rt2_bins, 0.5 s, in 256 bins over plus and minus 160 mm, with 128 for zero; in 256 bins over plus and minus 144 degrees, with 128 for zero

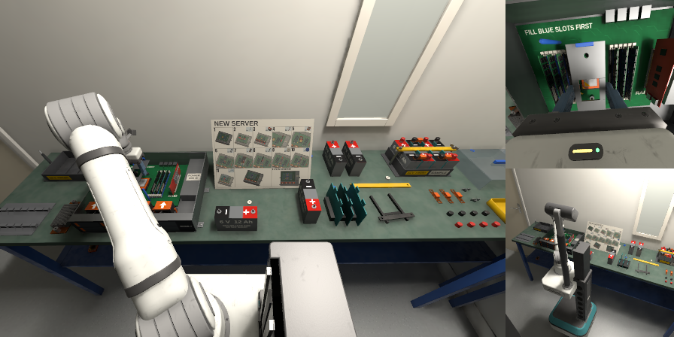R 416 -534 91, 0 0 -100, -100 -1 0, 57. Base. Head -90 46. Camera -76 69 737, 0 -70 -72, -100 0 0

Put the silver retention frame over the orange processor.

0 128 129 100 128 128 128 136 128 128 128 128 128
